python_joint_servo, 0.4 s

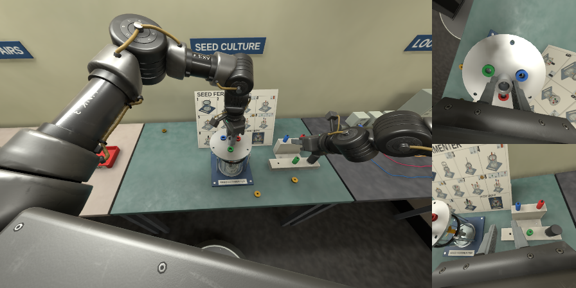R joints 104 51 -117 124 -37 -32 -54, 578 -238 244, 65 28 -71, 40 -92 0, 31. L joints 107 1 -113 84 -70 19 113, 547 36 226, 0 0 -100, 86 51 0, 32. Torso joints 794. Base. Camera 128 15 686, 63 13 -77, 20 -98 0
right.servo_j([1.818, 0.889, -2.044, 2.156, -0.644, -0.560, -0.944])
right.gripper.move(0.031)
left.servo_j([1.860, 0.023, -1.969, 1.462, -1.214, 0.328, 1.980])
left.gripper.move(0.032)
torso.move(0.794)
base.move(0.000, 0.000, 0.000)

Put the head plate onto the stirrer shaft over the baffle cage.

right.servo_j([1.819, 0.890, -2.044, 2.162, -0.645, -0.566, -0.941])
left.servo_j([1.826, -0.016, -1.958, 1.423, -1.224, 0.300, 2.103])
left.gripper.move(0.000)
base.move(0.000, 0.000, 0.001)
